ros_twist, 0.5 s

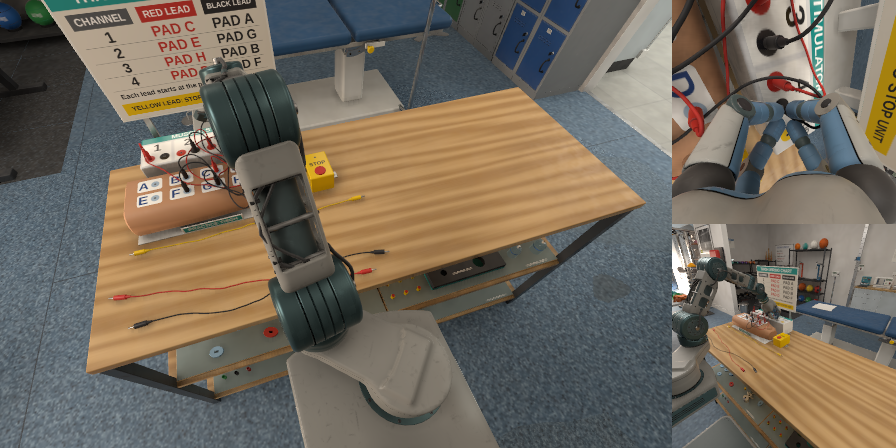R 738 146 953, 54 -6 -84, 45 -82 35, 12, tips 0 -13 156, 17 0 157, 0 18 157, -11 0 155. Base. Head -18 56. Camera 7 141 1526, 53 -17 -83, -31 -95 0

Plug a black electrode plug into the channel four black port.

twist: {linear: {x: 0.002, y: 0.008, z: -0.001}, angular: {x: 0.00, y: 0.00, z: 0.00}}
gripper: {position: 0.000}
thumb: {thumb_x: 0.000, thumb_y: 0.000, thumb_z: 0.000}
index: {index_x: 0.000, index_y: 0.000, index_z: 0.000}
middle: {middle_x: 0.000, middle_y: 0.000, middle_z: 0.000}
ring: {ring_x: 0.000, ring_y: 0.000, ring_z: 0.000}
cmd_vel: {linear: {x: 0.000, y: 0.000}, angular: {z: 0.000}}
head: {pan: 0.00, tilt: 0.00}
